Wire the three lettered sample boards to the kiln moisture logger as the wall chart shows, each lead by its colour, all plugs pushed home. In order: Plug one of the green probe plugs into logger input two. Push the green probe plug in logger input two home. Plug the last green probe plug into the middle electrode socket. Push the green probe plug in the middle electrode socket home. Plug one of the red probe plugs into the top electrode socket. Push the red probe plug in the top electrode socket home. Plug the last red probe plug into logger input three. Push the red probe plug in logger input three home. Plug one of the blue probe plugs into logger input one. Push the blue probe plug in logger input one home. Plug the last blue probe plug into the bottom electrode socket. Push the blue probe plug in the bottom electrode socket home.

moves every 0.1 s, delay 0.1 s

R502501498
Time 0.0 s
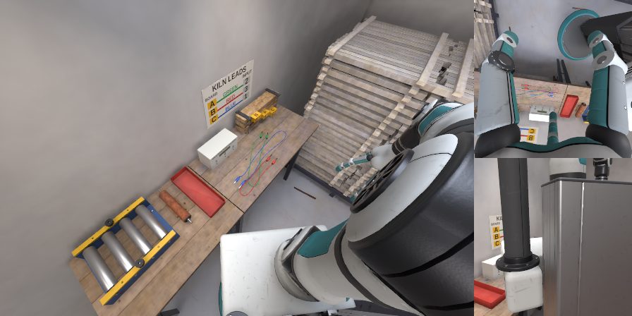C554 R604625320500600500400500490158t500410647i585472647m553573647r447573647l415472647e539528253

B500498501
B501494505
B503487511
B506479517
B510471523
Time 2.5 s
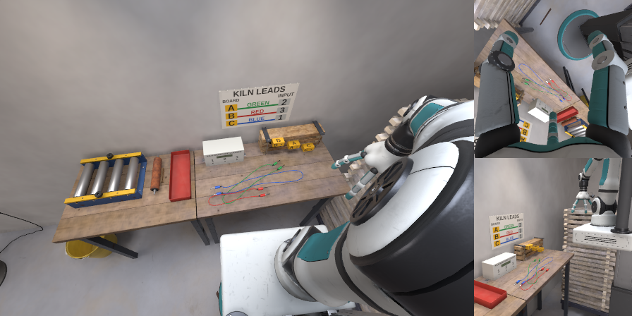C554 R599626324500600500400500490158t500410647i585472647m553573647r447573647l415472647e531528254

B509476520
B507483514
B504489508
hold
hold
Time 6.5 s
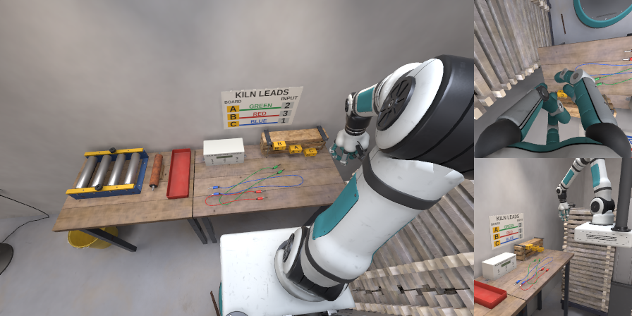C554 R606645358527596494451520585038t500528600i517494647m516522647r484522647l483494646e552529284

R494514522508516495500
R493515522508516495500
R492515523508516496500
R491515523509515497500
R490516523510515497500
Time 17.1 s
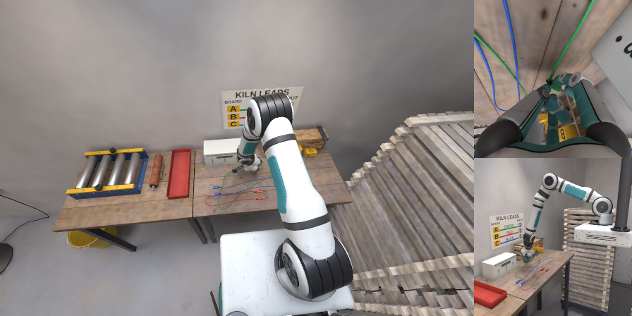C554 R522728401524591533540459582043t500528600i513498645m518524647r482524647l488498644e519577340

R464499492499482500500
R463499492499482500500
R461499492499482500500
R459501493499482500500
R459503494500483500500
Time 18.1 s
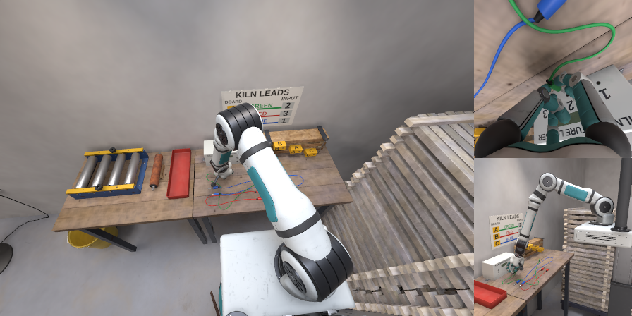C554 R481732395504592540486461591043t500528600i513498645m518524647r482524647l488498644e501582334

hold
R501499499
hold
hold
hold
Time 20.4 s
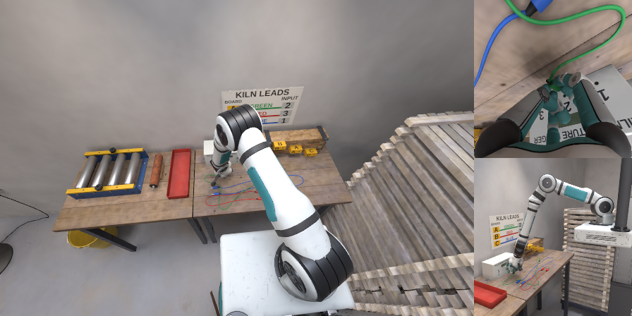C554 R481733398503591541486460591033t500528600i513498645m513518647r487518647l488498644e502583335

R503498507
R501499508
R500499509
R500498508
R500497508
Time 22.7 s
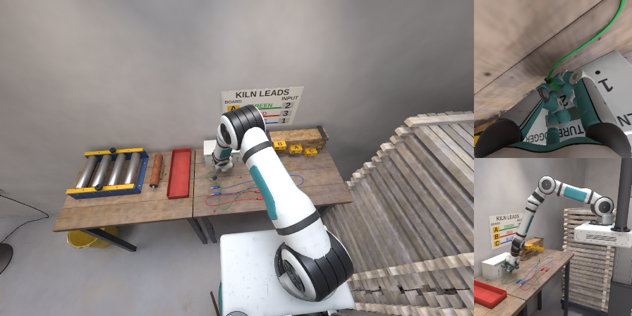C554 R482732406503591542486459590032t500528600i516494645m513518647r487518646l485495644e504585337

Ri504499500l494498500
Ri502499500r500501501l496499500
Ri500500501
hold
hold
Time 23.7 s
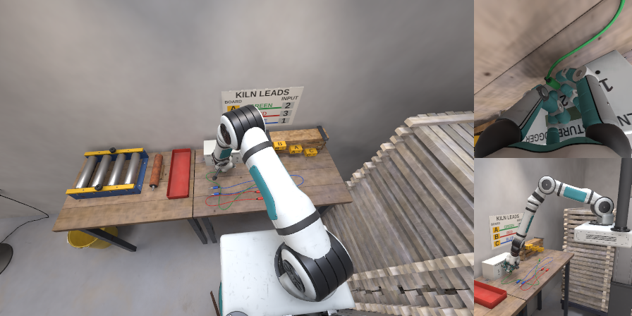C554 R482732406503591542486459590032t500528600i521493645m513518646r487518646l478493644e504585337

R502501492507499501500i500500501l501500502
R502501491508500501500
R501501490510499501500
R500501491509499502500
hold
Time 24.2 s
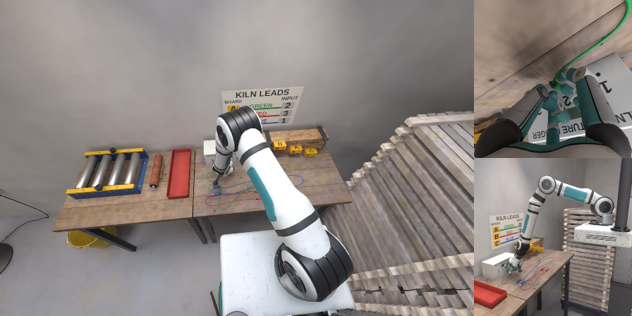C554 R482732402502584554485446583033t500528600i521493646m513518646r487518646l478493646e501585336

R501499498
hold
hold
Ri494502500l506502500
hold
R501499499501500500500i494502500l506502500
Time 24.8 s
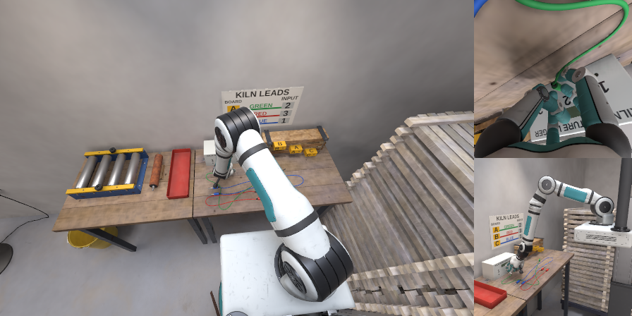C554 R482733401500582557486443581033t500528600i520493646m513518646r487518646l479493646e500585335

Ri493502500l506502500
Ri493502499l506502499
Ri493502499l506502499
Ri495502499l506502499
Rl506503499
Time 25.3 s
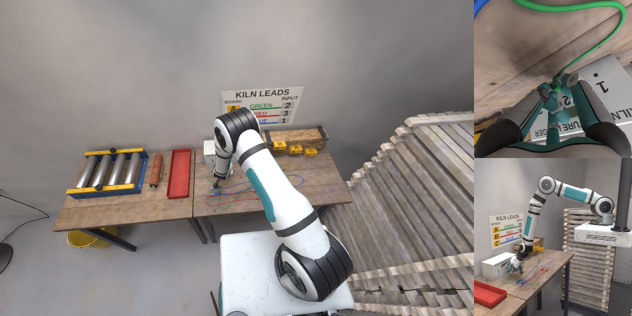C554 R482733401500581558486443581033t500528600i512496647m513518646r487518646l488496646e500585335

Ri496501499l506503499
Ri496501499l506503499
Rl506503499
Rl507503498
R501499501l509504496
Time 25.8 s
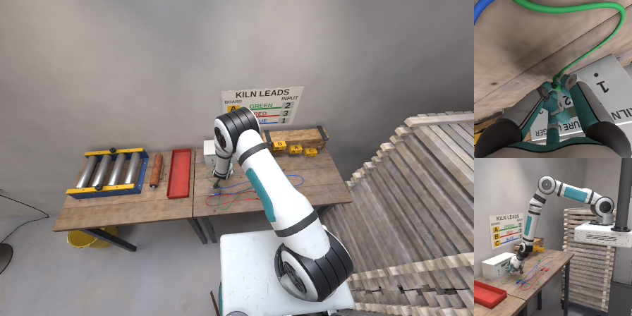C554 R482733401501581558486443581033t500528600i512496648m513518646r487518646l490497648e500585335

R501499504l510505493
R500499506l508504495
R499498507l505504496
R499497507l503504497
R499497509l501506497
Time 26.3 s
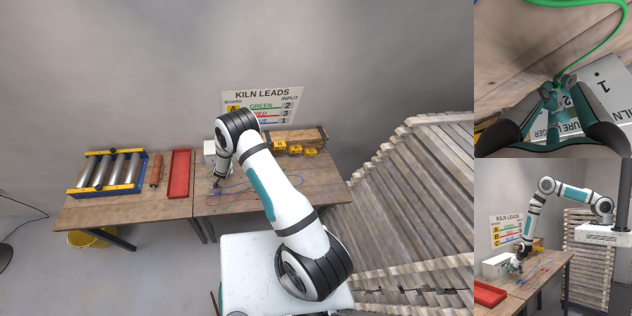C554 R482733402501582558486443581033t500528600i512496649m513518646r487518646l493496647e500586336

R499498509l500507497
R499497509i493504496l501508497
R499497510l502510497
R499498511l504512497
R499499512l503512498
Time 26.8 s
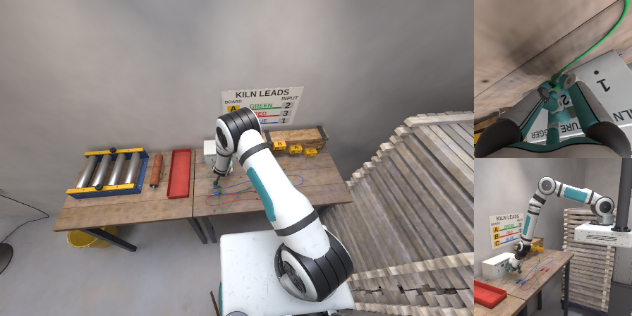C554 R482733405501582557486443581032t500528600i510494648m513518646r487518646l491495646e501586337

Rl503512498
Rl503512498
hold
hold
R499498500
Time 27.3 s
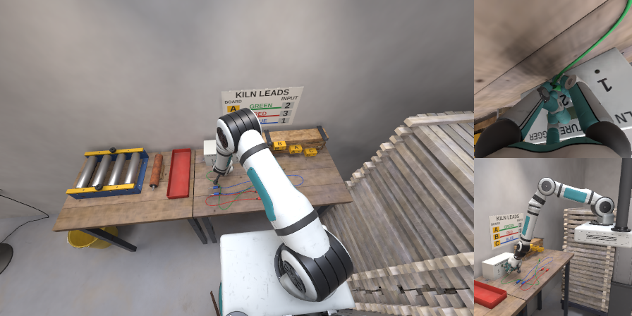C554 R482733407501582557486443581033t500528600i511496648m513518646r487518646l492498647e501587337

R500498495
R500498496
Ri494501497l502494498
Ri494501497l501489499
Rl500488499
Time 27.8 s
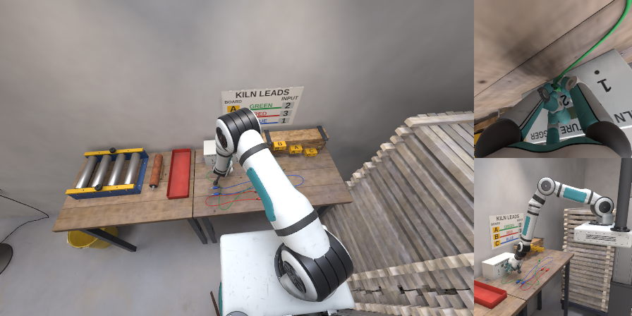C554 R482733405501581558486443581032t500528600i510499647m513518646r487518646l491499647e501587336

Ri507498501m502503500r498503500l495492500
Rl493500500
Rl493505501
R501499498i506497500
Ri502497499
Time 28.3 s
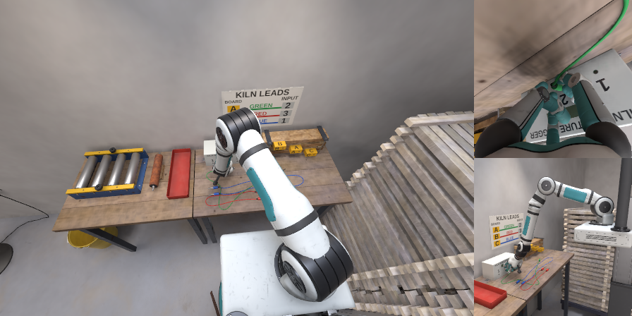C554 R482732405500581558486442581037t500528600i516497648m515521646r485521646l485494647e501586336

Rl499500499
hold
hold
hold
hold
R502493492
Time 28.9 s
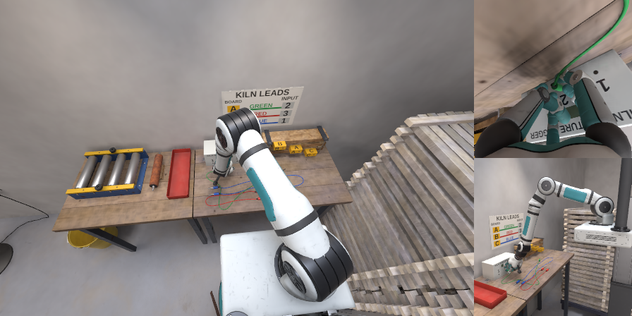C554 R482733405500581558486443581037t500528600i517495647m515521647r485521646l483494646e501587336

R504486485
R511480480499502500500
R520479479497505499500i499499499
R534483485497510499500
R544490492497514500500
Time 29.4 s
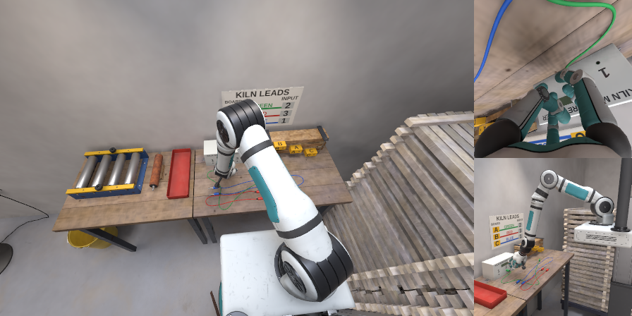C554 R488724397504583556489445583037t500528600i518495647m515521647r485521646l483494646e502577333

R547495498496517500500
R546498501497518500500
R543499501498518501500
R542499501498518501500
R541499502498518501500
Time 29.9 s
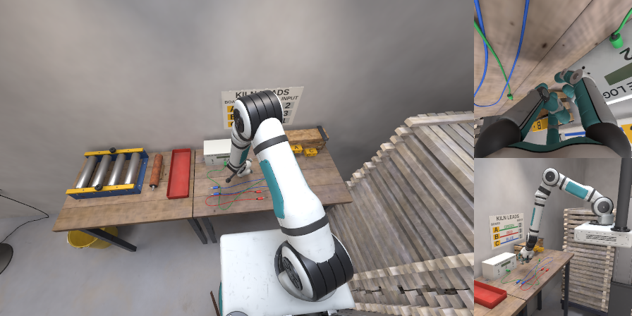C554 R512723396519586548517449584037t500528600i517495646m515521647r485521646l483494646e512573335

R541499502499518502500
R540499501499518502500
R540499501499518502500
R540499502499517502500
R540499502500517503500
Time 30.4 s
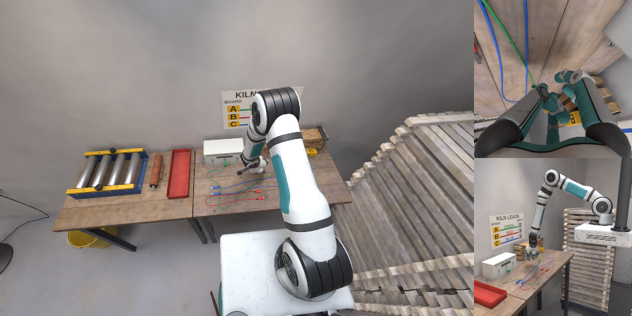C554 R534723397530588537546453575037t500528600i517494646m515521647r485521646l483494646e523572339

R541499502500518503500
R541499501500518503500
R539499501501516502500
R536499501501514502500
R529499501501511502500
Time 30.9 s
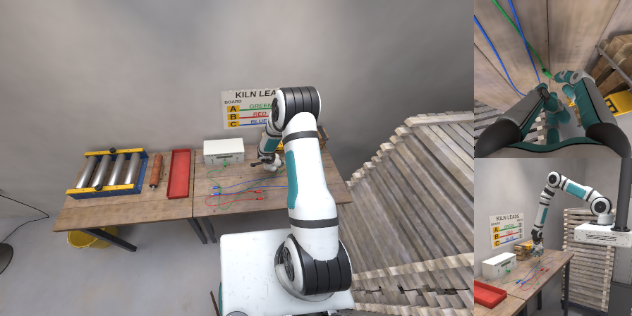C554 R555723398536589527570455556037t500528600i517495646m515521647r485521646l483494646e535573341

R521499501501507501500
R511499500500504500500
hold
hold
hold
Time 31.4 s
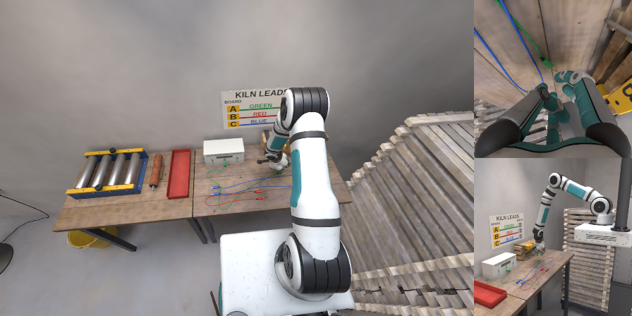C554 R563723399537590523576456549037t500528600i517495646m515521647r485521646l483494646e541573342

R501499499
hold
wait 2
R500508499
R500519499501499500500
R500526500
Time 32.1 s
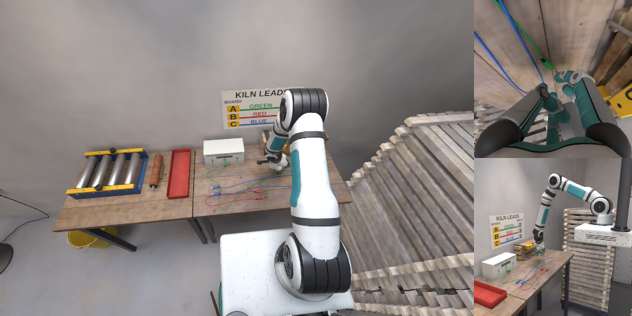C554 R563725399537590524576456549037t500528600i517494646m515521647r485521646l483494646e541575343

R500528500
R500523499
R500515499
R501507499
hold
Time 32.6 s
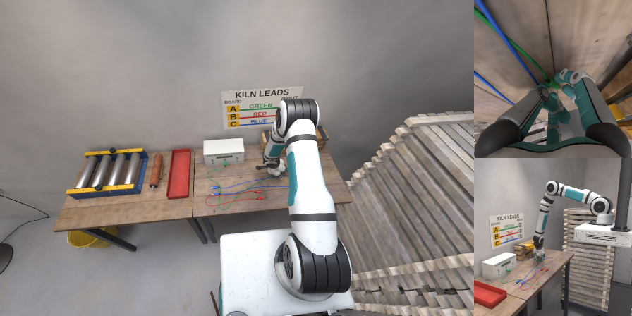C554 R562737399537590524575456549037t500528600i517495646m515521647r485521646l483495646e541585347

R501501498l499499501
Ri501498501l497499502
Ri501497501l496498502
Ri502496502l495497503
Ri502495502l494496503
Ri502494503l493495504
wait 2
Ri494502499l506502499
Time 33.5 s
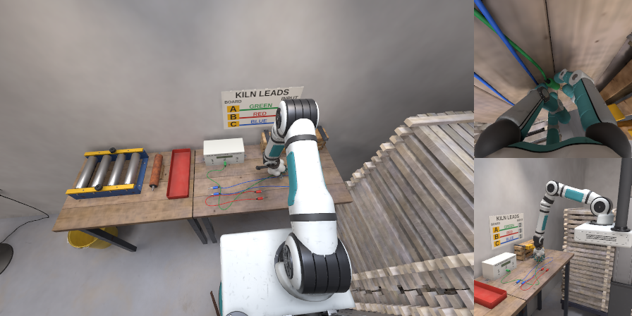C554 R563737399537590525575456549037t500528600i516494647m515521647r485521646l483494647e541586348

Ri486505492l512504494
Ri487504492
Ri491502494l507501496
Ri492500495l507498497
Ri492499496
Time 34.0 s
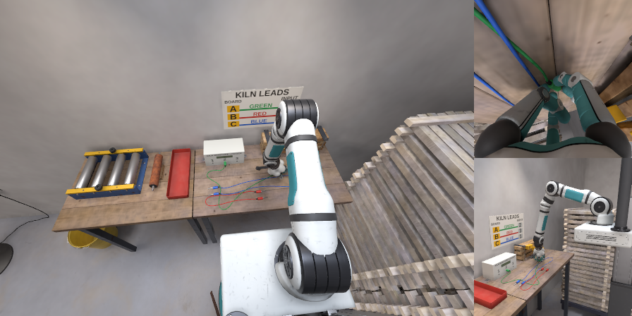C554 R562738399537590524575456549037t500528600i512498645m515521647r485521646l486498645e541586348

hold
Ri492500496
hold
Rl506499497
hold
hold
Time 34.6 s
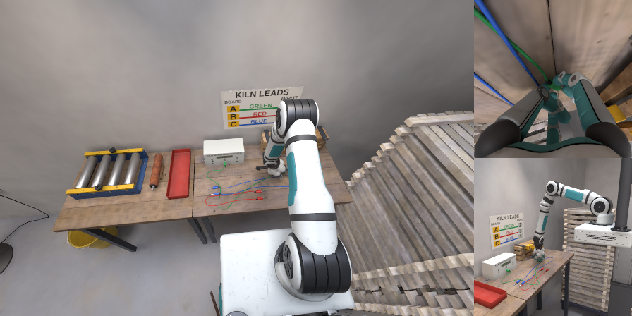C554 R563738399537590525575456549037t500528600i512497645m515521647r485521646l486497645e541586348

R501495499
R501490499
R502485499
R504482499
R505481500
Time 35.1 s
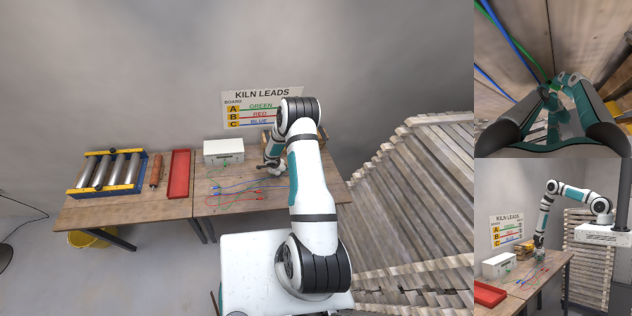C554 R563734399537590525575456549037t500528600i510497644m515521647r485521646l488496645e541583346

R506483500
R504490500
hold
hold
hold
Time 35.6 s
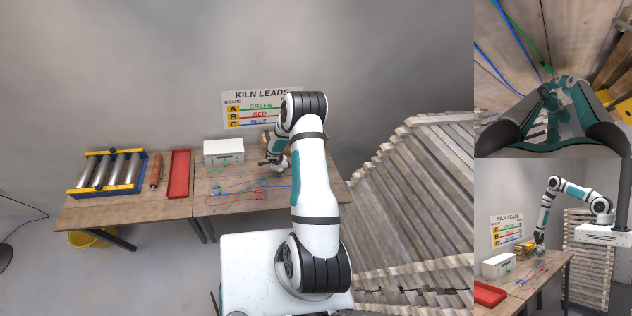C554 R564728399537590525575456549037t500528600i506497642m515521647r485521646l491496643e542577344

Rm503504500r497504500l508504497
Rl512505491
Rl512505491
Rm501501500l512504490
Rl512503490
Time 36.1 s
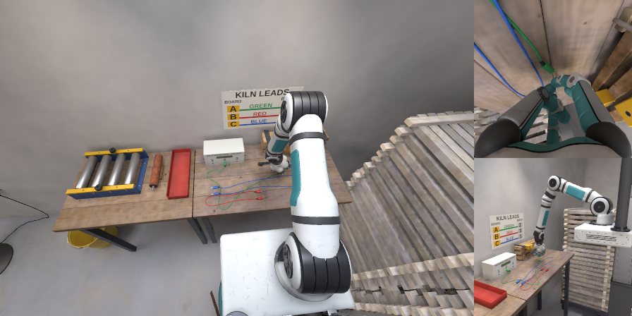C554 R564728399537590525575456549043t500528600i509497643m518525647r482525646l498500639e542577344

Rl512503489
hold
Rl512502489
Rl511501488
Rl510502488
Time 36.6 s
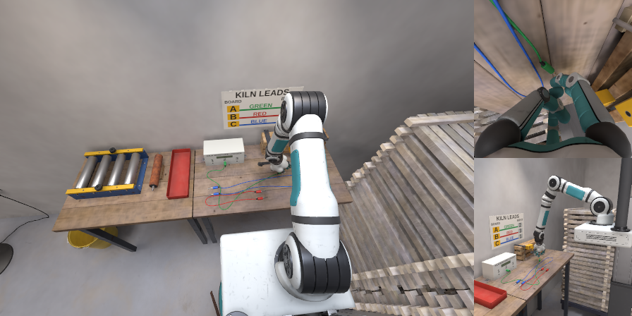C554 R564728399537590525575456549043t500528600i507496642m518525647r482525646l510505627e542578344

Rl509502488
Rl507502489
Rt500500501i508499505m498497500r503496500l494497509
Ri512498505l490496511
Rm498497500r502497500l490496511
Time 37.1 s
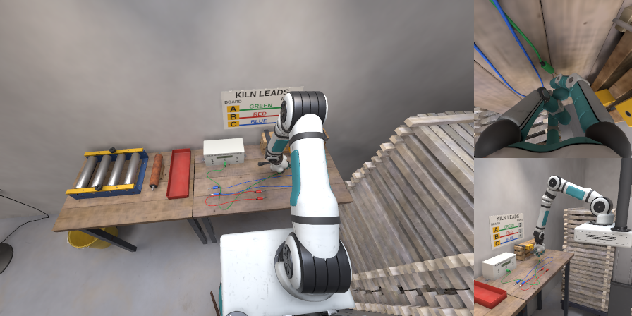C554 R564728399537590525575456549042t500528599i508497644m517524647r483523646l514505623e542578344

Ri507498502l489496511
Rl488496510
Rl488496509
Rl487496509
Rl487496508
